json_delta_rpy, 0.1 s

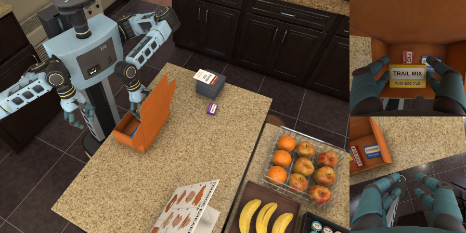R 348 -252 1058, 24 -1 -97, 0 -100 0, 30, tips 19 -23 131, 19 23 131, -19 22 131, -19 -23 131. L 439 -8 978, 29 10 -95, 28 -96 -1, 74, tips 19 44 131, 19 -45 131, -19 -46 131, -19 46 131. Base. Camera 1029 -439 1883, -42 43 -80, 73 68 -1

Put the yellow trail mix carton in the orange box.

{"left": {"position": {"x": 0.2, "y": 0.3, "z": -13.7}, "middle": {"middle_x": 0.0, "middle_y": 0.9, "middle_z": -0.3}}}
